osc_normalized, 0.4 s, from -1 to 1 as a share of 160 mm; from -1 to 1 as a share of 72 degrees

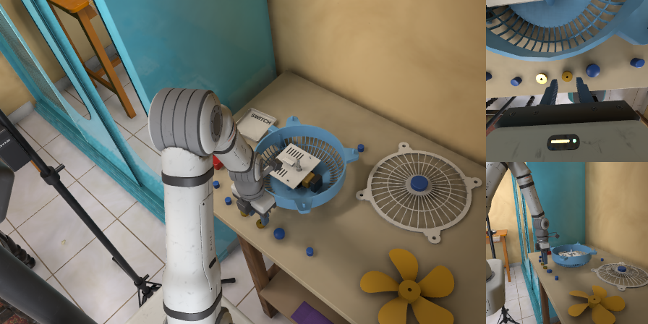R 395 192 52, 1 0 -100, 0 -100 0, 37. Camera 20 -334 1095, 36 51 -78, 68 -72 -16

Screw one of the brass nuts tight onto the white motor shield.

[-0.003, -0.002, -0.200, 0.000, 0.000, 0.000, 1.00]
